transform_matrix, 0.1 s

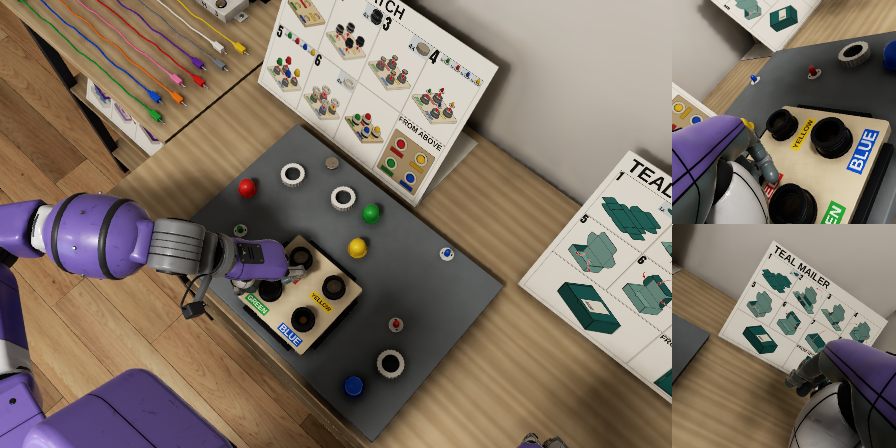R 500 -180 269, 0 0 -100, 100 0 0, 96, tips 15 -12 123, 21 106 124, 4 106 125, -13 107 122. L 461 237 54, -1 0 -100, -91 42 1, 24, tips 16 -20 107, 16 -75 107, 7 -44 72, -10 -40 65. Base. Camera 350 -79 987, 26 33 -91, 77 -63 0
right matrix: 0.000 1.000 0.001 0.500 1.000 0.000 0.000 -0.180 0.000 0.001 -1.000 0.269; gripper: 0.096; thumb: 0.015 -0.012 0.123; index: 0.021 0.106 0.124; middle: 0.004 0.106 0.125; ring: -0.013 0.107 0.122
left matrix: -0.419 -0.908 -0.008 0.461 -0.908 0.419 0.001 0.237 0.002 0.008 -1.000 0.054; gripper: 0.024; thumb: 0.016 -0.020 0.107; index: 0.016 -0.075 0.107; middle: 0.007 -0.044 0.072; ring: -0.010 -0.040 0.065
base: 0.000 0.000 0.000

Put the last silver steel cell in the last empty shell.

left matrix: -0.427 -0.904 -0.001 0.481 -0.904 0.427 -0.004 0.248 0.004 -0.001 -1.000 0.068; index: 0.016 -0.074 0.108; middle: 0.007 -0.044 0.073; ring: -0.010 -0.040 0.066
